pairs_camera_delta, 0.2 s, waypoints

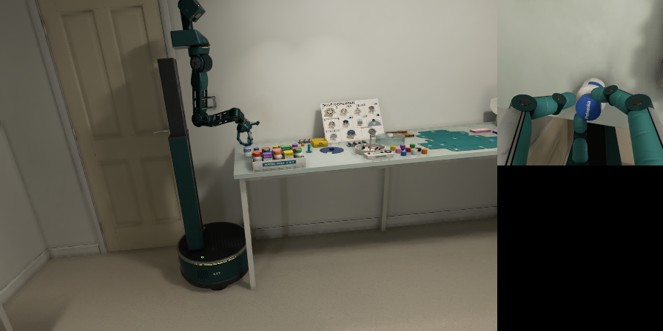R -6 -151 1899, 19 85 50, -41 53 -74, 28, tips 0 -16 148, 22 13 151, -22 13 151. Base. Camera 1396, -9 -95 -31

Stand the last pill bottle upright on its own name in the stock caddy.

position x=+8 y=-25 z=-18 rotation rx=+0.1 ry=+0.8 rz=+0.2 grip=-15 thumb thumb_x=+0 thumb_y=+1 thumb_z=+0 index index_x=-14 index_y=-8 index_z=-7 middle middle_x=+15 middle_y=-8 middle_z=-7 | base forward=+0 left=+0 turn_left=+0.0
